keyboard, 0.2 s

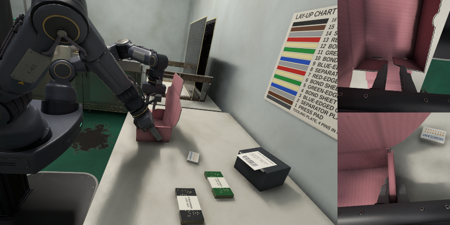R 8 365 633, 60 79 10, 16 0 -99, 10. L -48 319 825, -7 100 -1, -98 -7 -16, 24. Base. Camera 392, 5 37 93, 99 -14 0

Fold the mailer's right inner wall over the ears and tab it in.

R> f5 x1
